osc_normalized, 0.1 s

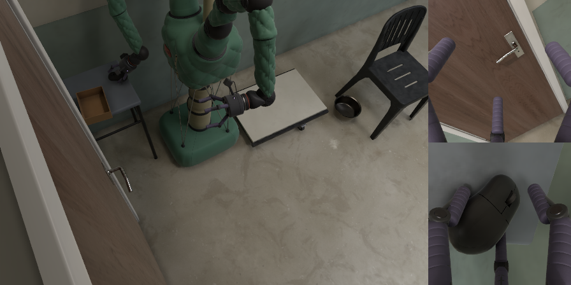R 440 -196 761, 60 -33 -73, 65 -34 68, 72. L 294 523 1235, 97 -21 -7, -22 -97 -8, 102. Camera 634 1074 2230, -28 -38 -88, -86 50 6

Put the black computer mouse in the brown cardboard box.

[0.004, 0.005, 0.056, 0.000, 0.000, 0.000, 0.36, 0.000, 0.000, 0.000, 0.000, 0.000, 0.000, -1.00]
